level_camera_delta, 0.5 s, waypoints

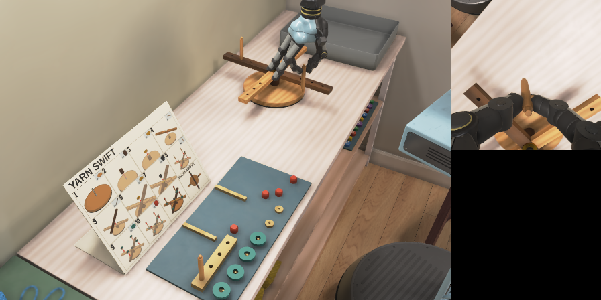R 247 786 1311, 0 100 0, -97 0 -23, 6, tips 0 -14 175, 30 106 172, 0 15 177, -30 103 174. Base. Camera 1006, 0 65 76, 100 1 0

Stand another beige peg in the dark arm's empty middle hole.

R549504603501500500494t500525487i500500500m500461477r500506496 B500500500
